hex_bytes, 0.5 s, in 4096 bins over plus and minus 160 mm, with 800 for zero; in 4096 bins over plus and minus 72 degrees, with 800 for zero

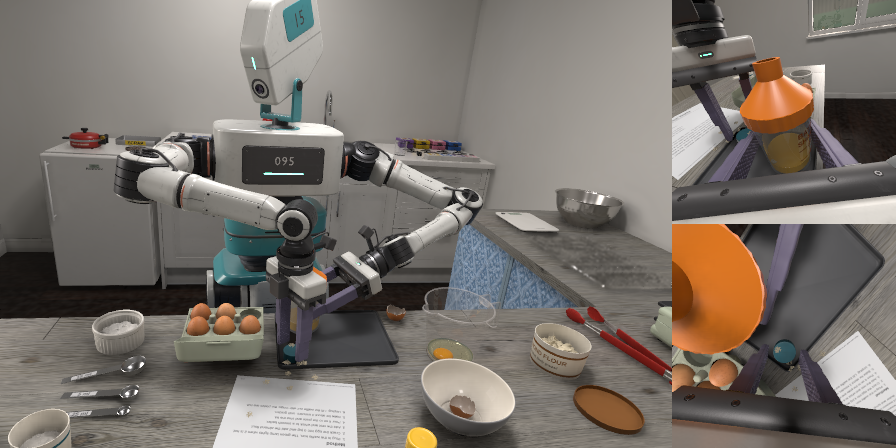R -44 506 700, 1 100 1, 64 0 -77, 53. L -35 476 807, -83 34 -45, -48 0 88, 80. Base. Camera 537, 3 34 94, 100 -8 0

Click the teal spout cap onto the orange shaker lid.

7FF80084C800800800DA98008008008008008007F0800800800
